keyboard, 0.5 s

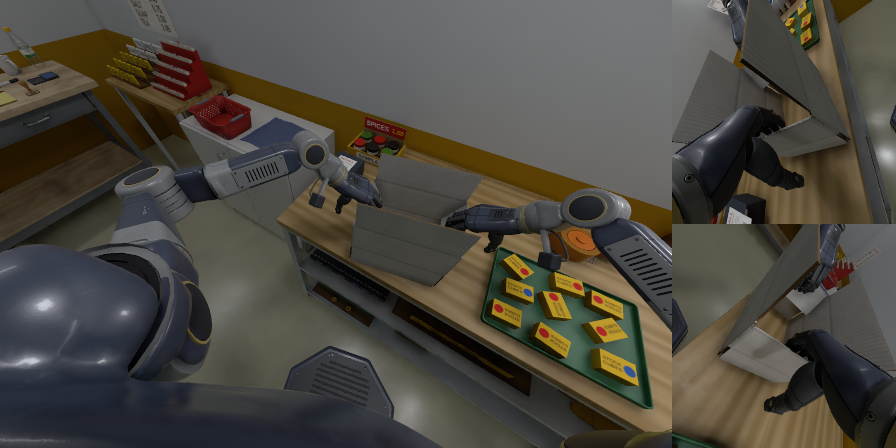R 342 498 304, 9 99 11, -86 2 51, 83, tips 15 -2 124, 21 96 125, 4 96 125, -12 96 122, -28 97 106. L 56 499 400, 0 99 13, -99 -1 11, 83, tips 15 2 125, 21 -96 125, 4 -95 125, -12 -96 122, -27 -97 106. Base. Head 17 54. Camera 655, 0 81 58, 100 0 0

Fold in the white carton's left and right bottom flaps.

R> a20 r105 w5 x1 middle 0 1 0 ring 0 2 0 L> d19 r106 s5 middle 0 -1 -1 ring 0 -3 -1
